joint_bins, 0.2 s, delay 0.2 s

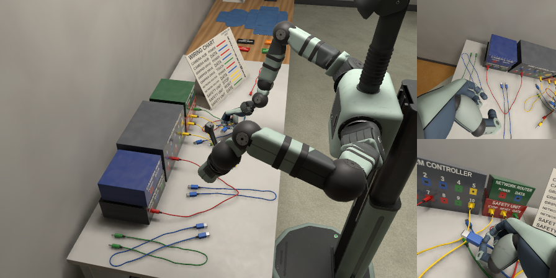R joints 116 22 4 112 -17 39 7, 534 -196 871, 24 51 -83, 91 -42 1, 0, tips 14 30 91, 16 44 92, 6 37 53, -9 36 47. L joints 149 63 45 90 68 -42 0, 478 315 1152, -11 -84 -53, -64 -35 69, 15, tips 14 -20 90, 14 -58 92, 5 -36 62, -8 -34 55. Torso joints 762. Base. Camera 330 1032 1867, 17 -74 -65, -98 -22 -1

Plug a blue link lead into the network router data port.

132 130 139 127 167 133 167 0 128 128 128 128 128 128 128 128 128 128 128 128 128 128 128 128 128 128 128 47 128 128 128 128 128 128 128 128 128 128 128 128 128 128 128 128
